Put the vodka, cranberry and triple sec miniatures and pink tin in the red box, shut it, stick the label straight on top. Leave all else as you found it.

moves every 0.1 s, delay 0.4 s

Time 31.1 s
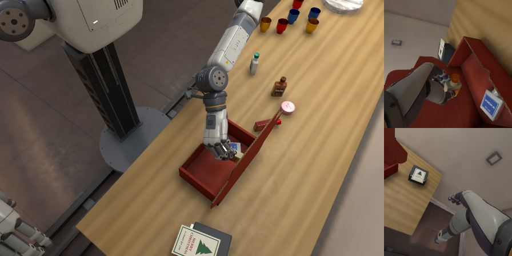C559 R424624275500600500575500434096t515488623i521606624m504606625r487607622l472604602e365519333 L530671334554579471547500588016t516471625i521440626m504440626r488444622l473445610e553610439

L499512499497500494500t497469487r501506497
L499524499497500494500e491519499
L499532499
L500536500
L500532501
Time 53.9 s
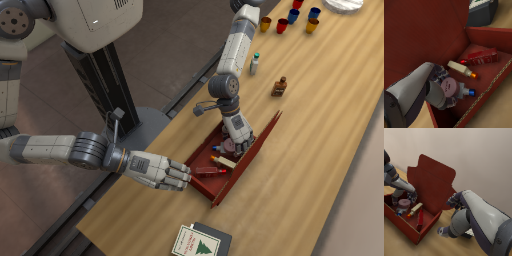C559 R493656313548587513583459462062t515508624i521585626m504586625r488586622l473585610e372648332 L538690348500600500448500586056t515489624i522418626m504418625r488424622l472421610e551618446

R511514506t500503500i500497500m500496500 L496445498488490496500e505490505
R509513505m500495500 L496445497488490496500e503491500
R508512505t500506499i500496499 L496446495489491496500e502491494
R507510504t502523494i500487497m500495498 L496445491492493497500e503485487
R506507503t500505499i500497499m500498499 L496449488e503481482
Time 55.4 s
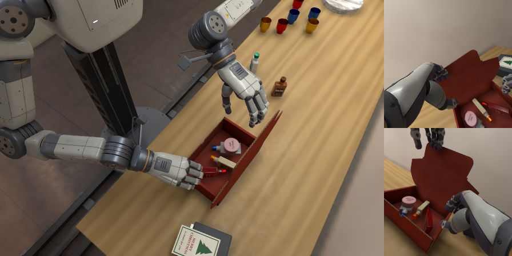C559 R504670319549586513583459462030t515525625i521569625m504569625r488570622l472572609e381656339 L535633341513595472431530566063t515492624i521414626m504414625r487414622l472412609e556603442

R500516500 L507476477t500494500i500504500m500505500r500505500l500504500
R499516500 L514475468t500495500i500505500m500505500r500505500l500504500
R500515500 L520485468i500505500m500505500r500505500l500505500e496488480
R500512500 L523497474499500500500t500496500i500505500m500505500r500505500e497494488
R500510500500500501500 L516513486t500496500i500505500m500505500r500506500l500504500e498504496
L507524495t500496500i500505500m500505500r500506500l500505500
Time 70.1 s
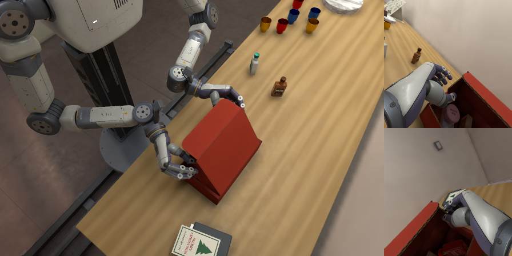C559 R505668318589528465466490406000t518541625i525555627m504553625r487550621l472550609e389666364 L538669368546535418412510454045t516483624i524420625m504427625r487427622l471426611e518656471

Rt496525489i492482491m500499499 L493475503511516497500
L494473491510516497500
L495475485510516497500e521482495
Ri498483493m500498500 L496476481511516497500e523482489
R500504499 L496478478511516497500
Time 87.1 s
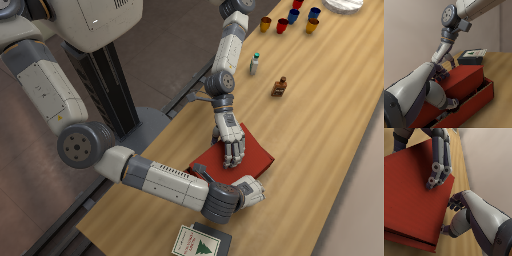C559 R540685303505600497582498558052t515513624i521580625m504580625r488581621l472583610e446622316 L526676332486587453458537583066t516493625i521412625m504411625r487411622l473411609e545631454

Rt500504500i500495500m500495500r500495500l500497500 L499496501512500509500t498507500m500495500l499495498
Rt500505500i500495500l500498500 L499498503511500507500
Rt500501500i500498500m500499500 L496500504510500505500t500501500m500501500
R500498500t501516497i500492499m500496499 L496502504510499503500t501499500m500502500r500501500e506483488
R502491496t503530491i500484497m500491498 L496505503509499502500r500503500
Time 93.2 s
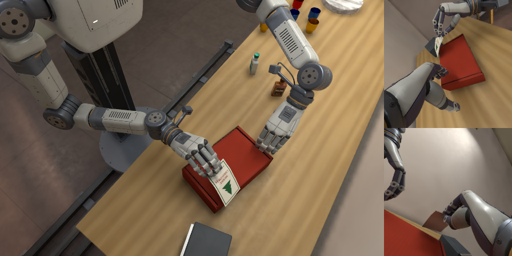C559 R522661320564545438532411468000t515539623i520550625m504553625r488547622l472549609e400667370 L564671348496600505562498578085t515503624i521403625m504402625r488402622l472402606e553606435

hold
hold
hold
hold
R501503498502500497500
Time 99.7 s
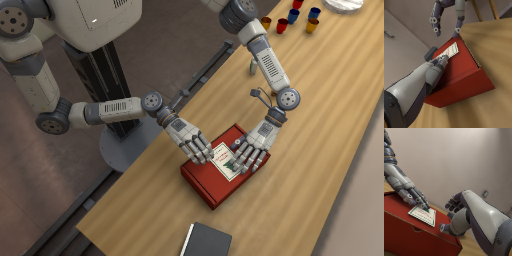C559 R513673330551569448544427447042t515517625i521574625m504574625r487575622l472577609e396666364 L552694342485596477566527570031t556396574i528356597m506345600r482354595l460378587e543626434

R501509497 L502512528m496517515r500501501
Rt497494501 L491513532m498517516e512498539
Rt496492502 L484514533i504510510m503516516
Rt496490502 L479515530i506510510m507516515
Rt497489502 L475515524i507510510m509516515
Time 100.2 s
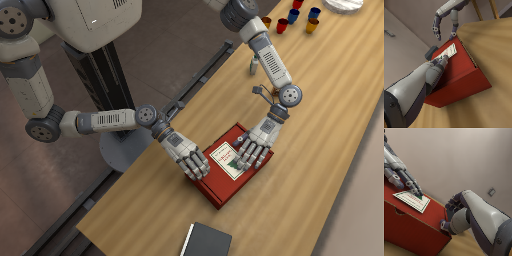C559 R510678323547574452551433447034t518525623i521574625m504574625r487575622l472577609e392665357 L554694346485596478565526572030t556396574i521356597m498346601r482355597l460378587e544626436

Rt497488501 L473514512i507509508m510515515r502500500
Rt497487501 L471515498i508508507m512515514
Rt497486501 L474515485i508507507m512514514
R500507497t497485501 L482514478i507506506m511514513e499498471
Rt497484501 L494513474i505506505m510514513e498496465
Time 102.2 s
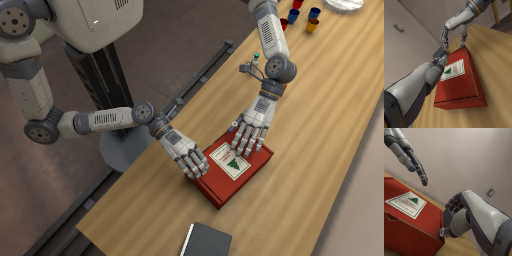C559 R508671322546575452552434446057t511502625i521574625m504574625r487575622l472577609e391664355 L548673353492598480550521584027t556396574i526357598m504351607r482355597l460377586e555613456

R484486497t501504500 L498493519501494501500
R494495498 L499498507
Rt500501500 L500500501
hold
hold
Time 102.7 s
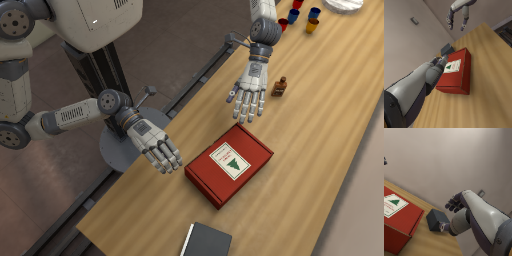C559 R490655320546574452552433446042t515518624i521574625m504574625r487575622l472577609e375658348 L546663374497598478530522593029t556396574i526357597m505347602r482355597l460377585e555602484

hold
hold
hold
hold
hold
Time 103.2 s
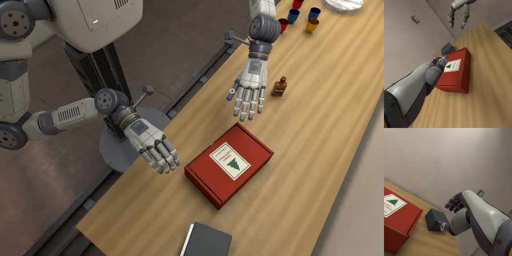C559 R489654319546575452552433446040t515519624i521574625m504574625r487575622l472577609e373657347 L546663375496598479529521593029t556396574i526357597m505346602r482355597l461377585e555601486

hold
hold
hold
hold
hold
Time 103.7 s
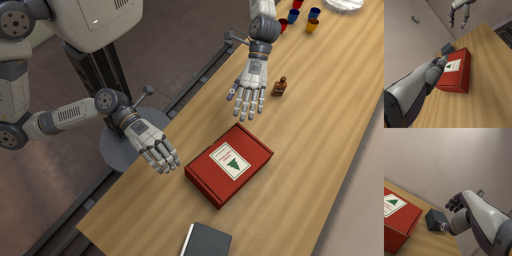C559 R489654319546574452552433446040t515519624i521574625m504574625r487575622l472577609e374657347 L546663375496598479529521593029t556396574i526357597m505346602r482355597l461377585e555601486

done
